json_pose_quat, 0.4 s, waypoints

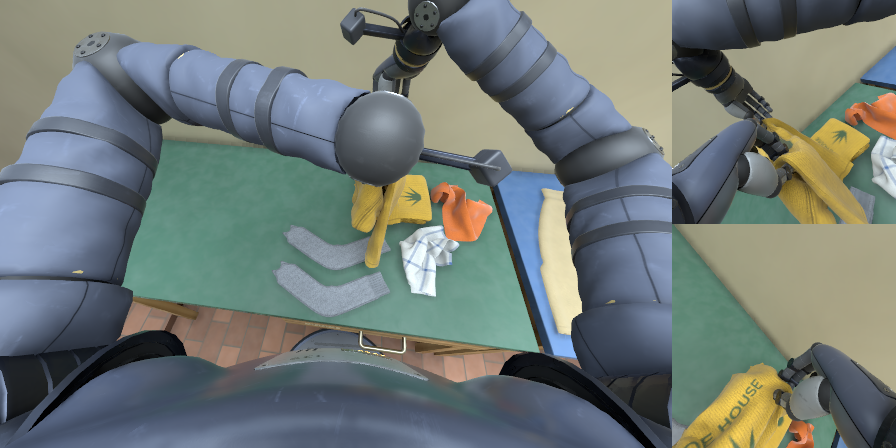R 562 -71 1123, -15 -3 -99, 97 20 -16, 0, tips 16 41 123, 22 56 126, 4 55 125, -13 50 122, -28 51 110. L 415 -76 1124, 21 -5 -98, -94 25 -22, 0, tips 16 -44 121, 21 -60 125, 4 -59 125, -13 -54 121, -28 -56 109. Base. Head 3 58. Camera 119 3 1414, 53 3 -85, 5 -100 0
{"right": {"position": [0.562, -0.071, 1.123], "rotation": [0.050, -0.628, -0.775, 0.060], "gripper": 0.000, "thumb": [0.016, 0.041, 0.123], "index": [0.022, 0.056, 0.126], "middle": [0.004, 0.055, 0.125], "ring": [-0.013, 0.050, 0.122], "little": [-0.028, 0.051, 0.110]}, "left": {"position": [0.415, -0.076, 1.124], "rotation": [0.069, -0.604, 0.789, -0.088], "gripper": 0.000, "thumb": [0.016, -0.044, 0.121], "index": [0.021, -0.060, 0.125], "middle": [0.004, -0.059, 0.125], "ring": [-0.013, -0.054, 0.121], "little": [-0.028, -0.056, 0.109]}, "base": [0.000, 0.000, 0.000], "head": [0.052, 1.014]}

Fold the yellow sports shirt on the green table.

{"right": {"position": [0.588, -0.061, 1.149], "rotation": [0.046, -0.627, -0.776, 0.053], "thumb": [0.017, 0.057, 0.116], "index": [0.020, 0.043, 0.121], "middle": [0.005, 0.051, 0.123], "little": [-0.028, 0.052, 0.110]}, "left": {"position": [0.440, -0.065, 1.149], "rotation": [0.064, -0.605, 0.789, -0.083], "thumb": [0.018, -0.055, 0.117], "index": [0.020, -0.048, 0.121], "middle": [0.005, -0.054, 0.123], "ring": [-0.013, -0.055, 0.121]}, "base": [0.000, 0.000, 0.001], "head": [0.049, 1.014]}
